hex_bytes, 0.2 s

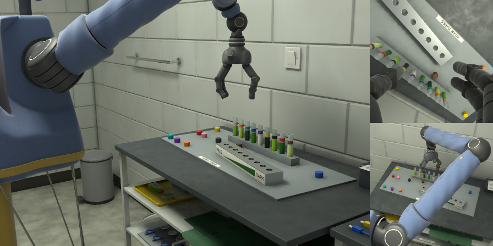R 188 265 1646, -1 100 0, -90 -1 43, 84, tips 0 -60 177, 15 47 178, -15 47 178. Camera 523, -1 22 97, 100 3 0

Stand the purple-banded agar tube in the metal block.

7247658A380E80F68292E8008508008007A38008007A3800
